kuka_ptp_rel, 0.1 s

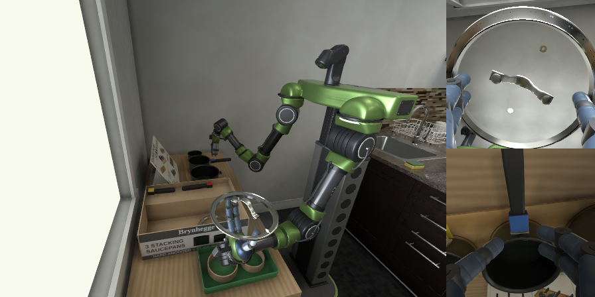R joints 38 17 118 -23 -103 -138, 445 -534 142, 16 6 -99, -3 100 6, 40, tips 0 -29 145, 12 28 146, -12 28 147. L joints 9 17 78 -140 -87 86, 553 368 366, 0 0 100, -17 99 0, 122, tips 0 72 147, 12 -67 149, -12 -68 149. Torso joints 557. Base. Camera 730 784 768, -24 -88 -40, -97 25 3

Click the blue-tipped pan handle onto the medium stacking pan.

R: PTP_REL {A1 0.40, A2 -0.34, A3 0.70, A4 0.89, A5 0.50, A6 0.48}
R: GRIP(39.4)
L: PTP_REL {A1 0.03, A2 -0.48, A3 0.69, A4 0.01, A5 0.18, A6 -0.11}
L: GRIP(126.1)
